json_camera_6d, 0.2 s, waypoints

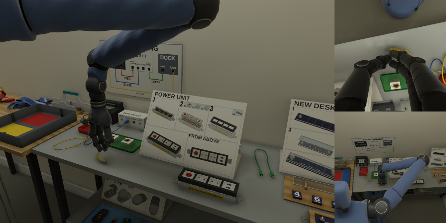R -267 145 1001, 0 92 38, -77 -24 60, 0, tips 0 -8 176, 15 6 178, -15 7 178. Base. Camera 593, 0 -92 -38
{"arm": {"position": [-0.267, 0.145, 1.001], "rotation": [-0.643, 0.295, -0.707, -0.766, -0.243, 0.595], "gripper": 0.000, "thumb": [0.000, -0.008, 0.176], "index": [0.015, 0.006, 0.178], "middle": [-0.015, 0.007, 0.178]}, "base": [0.000, 0.000, 0.000]}

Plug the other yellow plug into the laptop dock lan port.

{"arm": {"position": [-0.268, 0.145, 1.002], "rotation": [-0.643, 0.295, -0.707, -0.766, -0.242, 0.595], "gripper": 0.000, "thumb": [0.000, -0.006, 0.175], "index": [0.015, 0.005, 0.178], "middle": [-0.015, 0.006, 0.177]}, "base": [0.000, 0.000, 0.000]}
